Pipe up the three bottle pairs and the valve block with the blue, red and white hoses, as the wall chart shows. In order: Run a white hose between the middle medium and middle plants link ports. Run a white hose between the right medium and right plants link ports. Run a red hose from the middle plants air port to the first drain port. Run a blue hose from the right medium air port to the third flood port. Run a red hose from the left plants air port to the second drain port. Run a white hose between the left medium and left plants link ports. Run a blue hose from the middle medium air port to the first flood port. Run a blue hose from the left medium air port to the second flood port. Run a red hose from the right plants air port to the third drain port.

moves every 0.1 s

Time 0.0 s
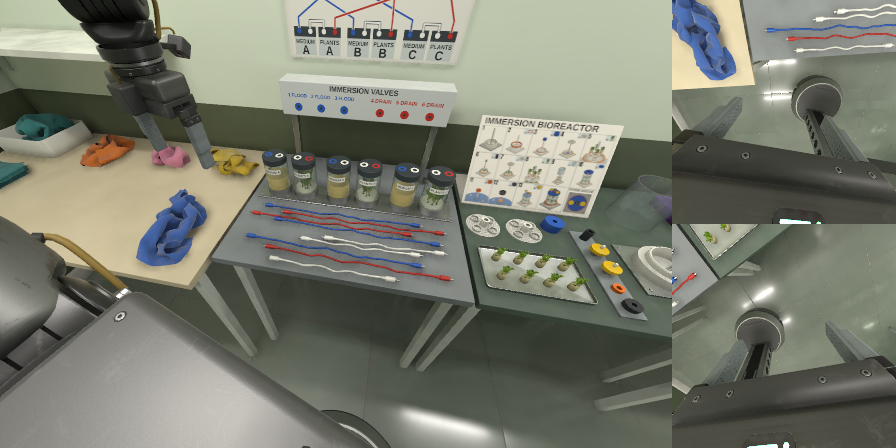C546 R628564275500600500589500454110e627487212 L432557346500600500589500454110e389481298 E528546

hold
R500498500 L500498500
R500494500e500494500 L500494500e500494500
R500487500e500487500 L500487500e500487500
R500480500e500480500 L500480500e500480500
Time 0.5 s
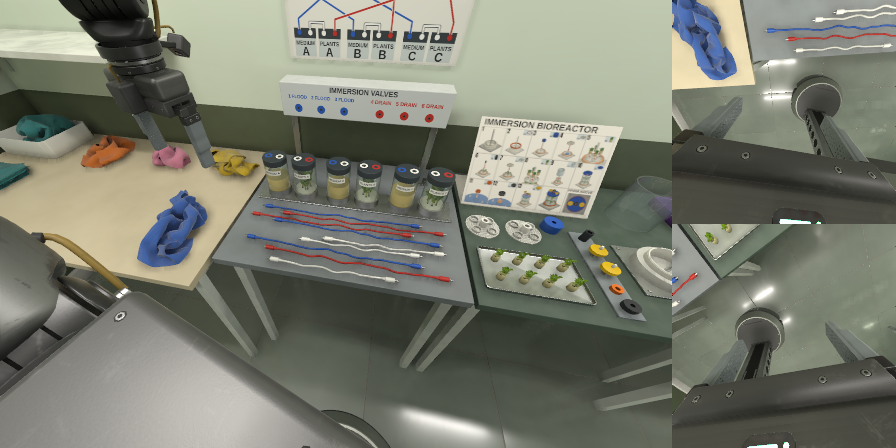C546 R628563275500600500589500454110e626486212 L432557346500600500589500454110e390480298 E528546

R500475500e499476500 L500475499e501476499
R500471500e498473500 L500471499e502474498
R500472500e499474500 L500472500e501474498
R500474499e499475500 L500474500e501475499
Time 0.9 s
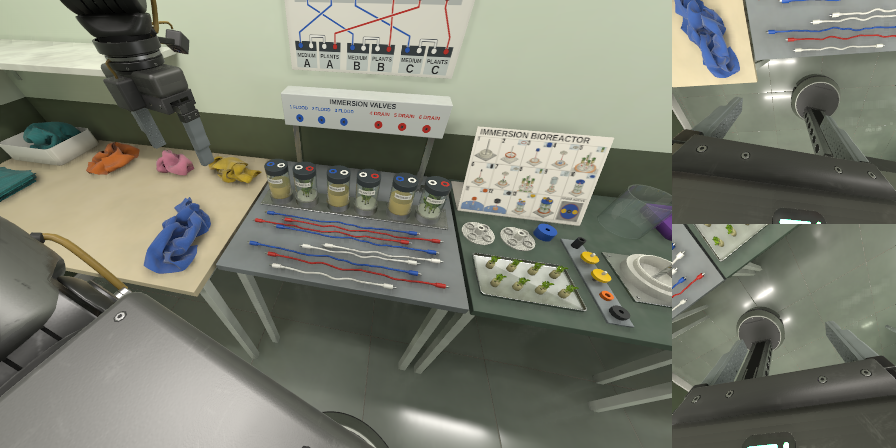C546 R628562275500600500589500454110e626486212 L432555346500600500589500454110e390481297 E528546

R500476500e500476500 L500476500e500476500
R500477500e501477500 L500477500e499477501
R500478500e501477500 L500478500e499478501
R500477500e500477500 L500477500e500477500
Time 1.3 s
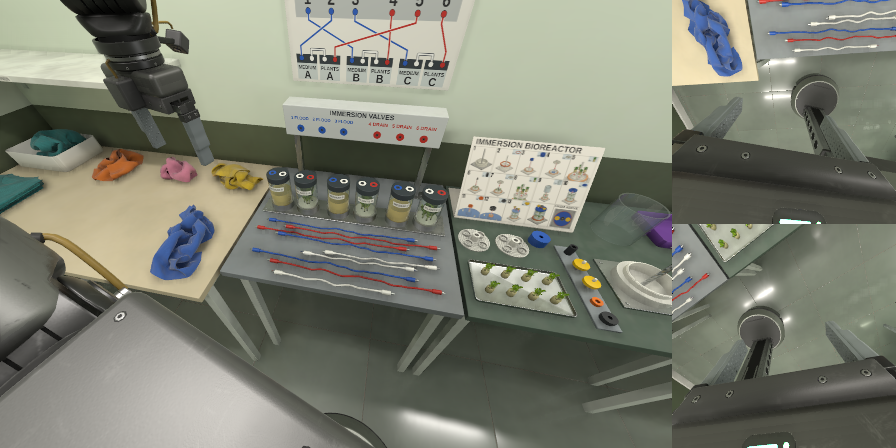C546 R628562275500600500589500454110e626486212 L432556346500600500589500454110e390481297 E528546

R500476500e500476500 L500476500e500476499
R500477499e500477500 L500477500e500477500
R500477499e500477500 L500477500e500477500
R500477500e500477500 L500477500e500477500
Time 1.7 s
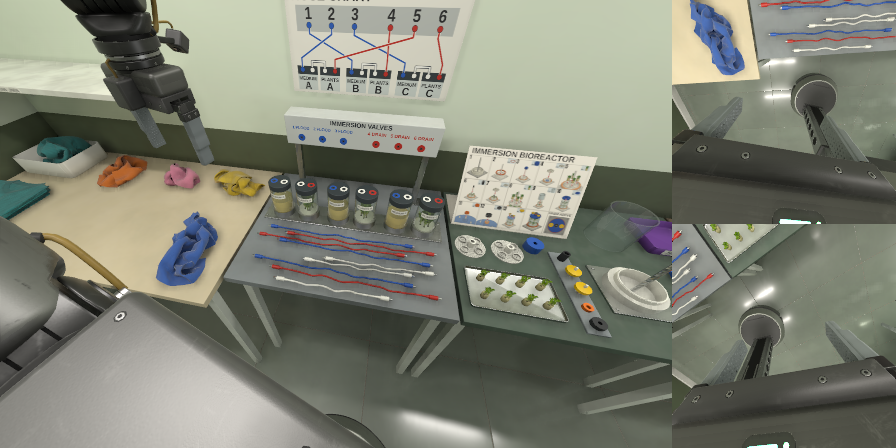C546 R628562275500600500589500454110e626486212 L432555346500600500589500454110e390481297 E528546

R500477500e500477500 L500477500e500477500
R500477500e500477500 L500477500e500477500
R500479500e501478500 L500479500e499478501
R500484500e503480501 L500484500e497480503
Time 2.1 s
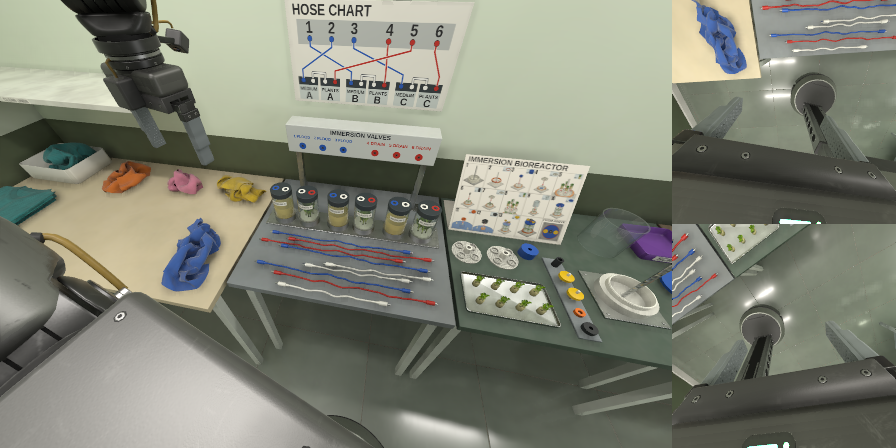C546 R628562275500600500589500454110e626486212 L432556346500600500589500454110e390481297 E528546

R500491500e503487500 L500491500e497487503
Re502495500
hold
L500499500
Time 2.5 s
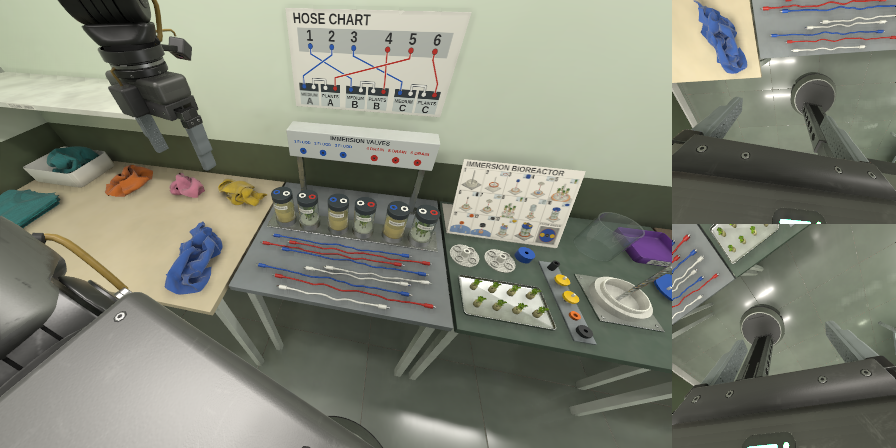C546 R628564275500600500589500454110e627487212 L432558346500600500589500454110e389482298 E528546

hold
hold
B500500501
B500500507
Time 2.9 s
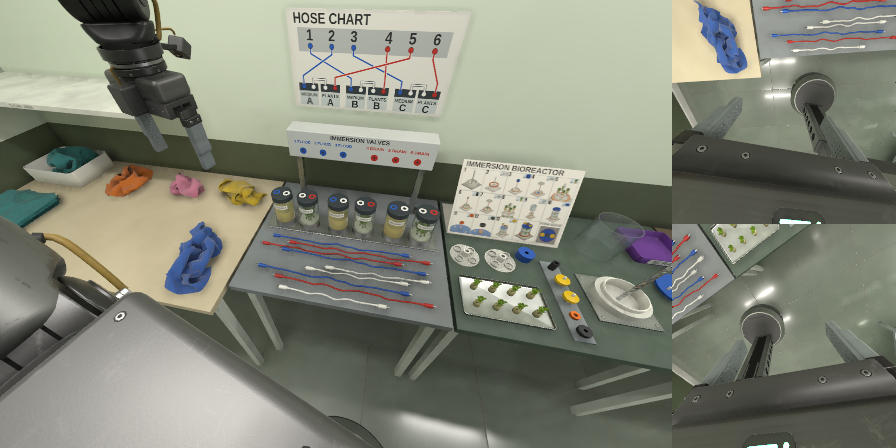C546 R628564275500600500589500454110e627487212 L432557346500600500589500454110e389481298 E528546

R500499500 B500500520
R499499501 L499500500 B501500536
B501500551
R497499502 L497500500 B501500562
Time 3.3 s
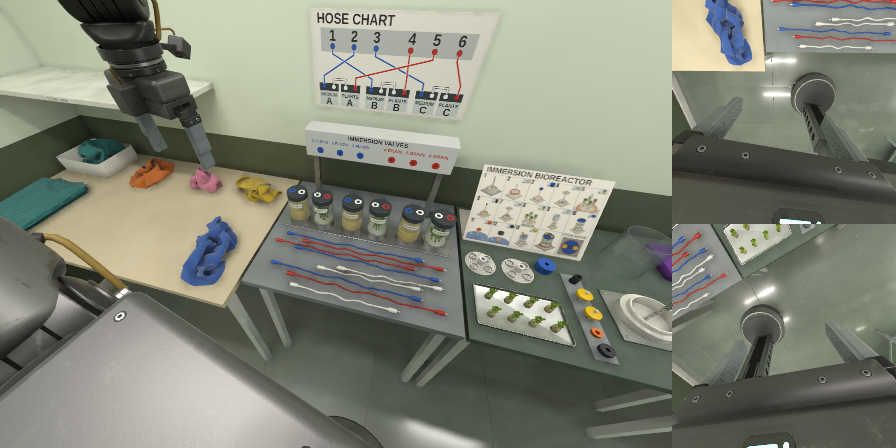C546 R628564275500600500589500454110e626487212 L431557346500600500589500454110e389481298 E528546

R498499502 L497500500 B501500570
B501500574
B501500576
R500500499 L500499499 B501500576
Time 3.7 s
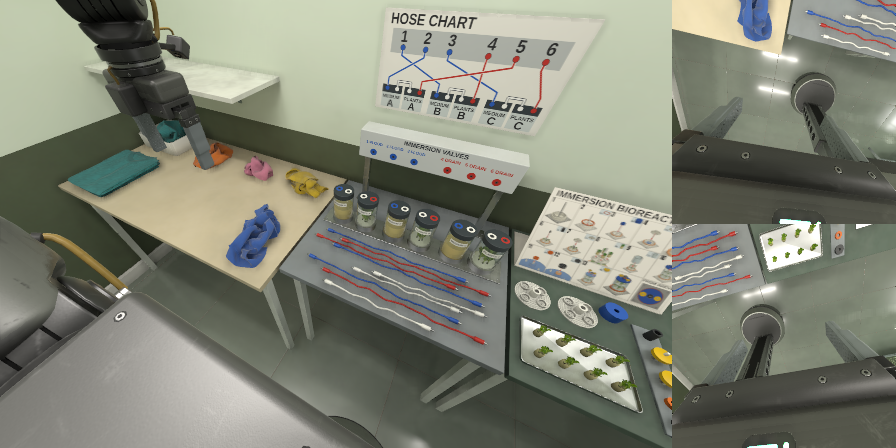C546 R628564275500600500589500454110e626487212 L431557346500600500589500454110e389482297 E528546

B501500571
B501500564
B501500555
R501500499 L501500500 B501500543
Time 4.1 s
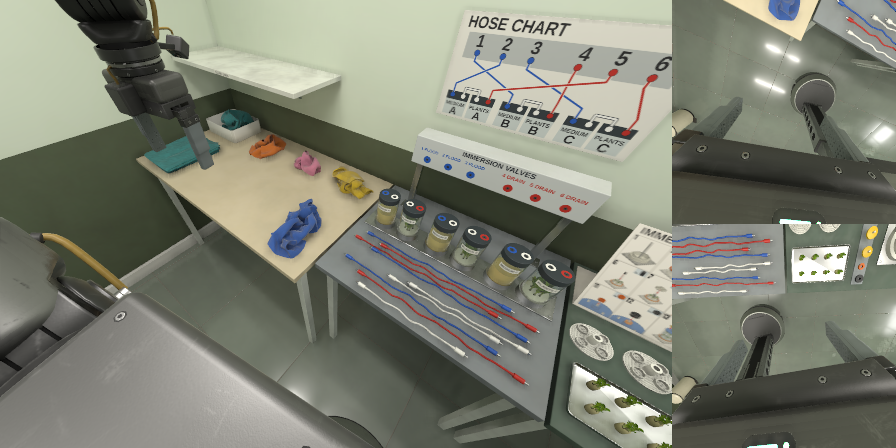C546 R628564275500600500589500454110e627487212 L431557346500600500589500454110e389482297 E528546

B501500529
R502500498 B501500514
R502500497 L503499500 B507500508
R502500498 L503499500 B520500514
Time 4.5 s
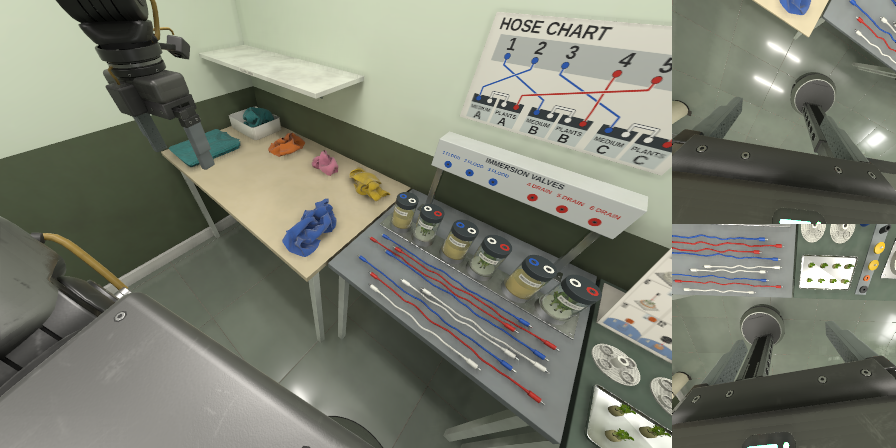C546 R628564275500600500589500454110e627487213 L431557346500600500589500454110e390482298 E528546

B536501527
R502502508 L502502506 B549502537
B555502541
B552502537
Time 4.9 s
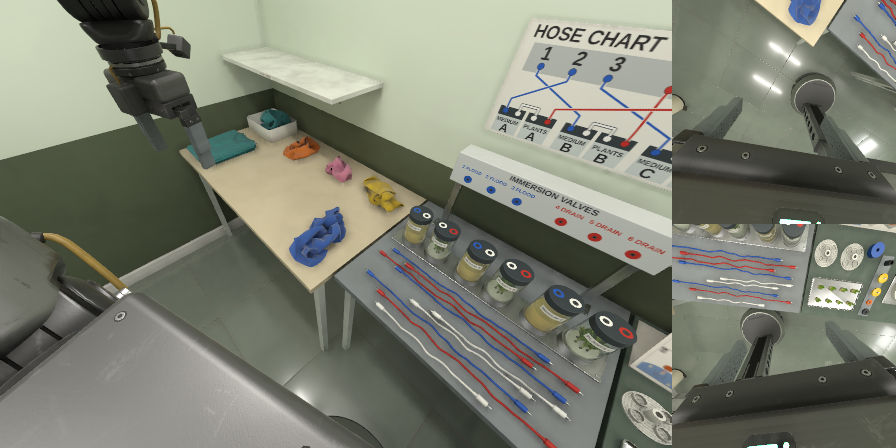C546 R628564275500600501589500454110e628487218 L432557346500600501589500454110e390482300 E528546

B543501531
B529501521
B513500508
R498497490 B506500492
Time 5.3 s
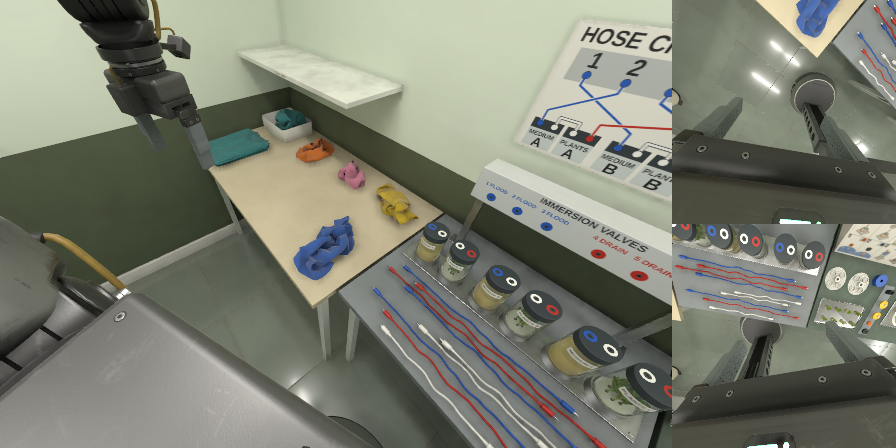C546 R628564275500600499589500454110e626487210 L431558346500600499589500454110e389481296 E528546

B510500474
R502501498 L502500500 B519499457
R505504505 L506502508 B526499443
B531498434
